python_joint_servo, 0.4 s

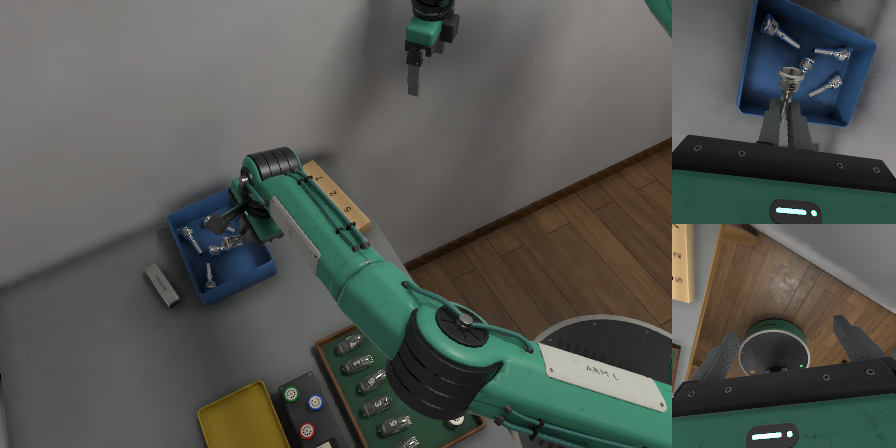R joints 117 31 -102 77 -69 98 -135, 664 -198 232, 0 0 -100, 0 -100 0, 110. L joints 111 16 -123 56 104 -64 97, 845 190 108, 38 9 -92, 81 -51 28, 10. Torso joints 449. Camera 427 544 921, 29 -45 -84, -89 -45 -7
right.servo_j([2.040, 0.546, -1.772, 1.340, -1.196, 1.708, -2.364])
right.gripper.move(0.110)
left.servo_j([1.931, 0.282, -2.155, 0.975, 1.820, -1.123, 1.692])
left.gripper.move(0.010)
torso.move(0.449)

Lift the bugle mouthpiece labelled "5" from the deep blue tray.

left.servo_j([1.989, 0.344, -2.148, 1.205, 1.609, -1.026, 1.660])
left.gripper.move(0.000)
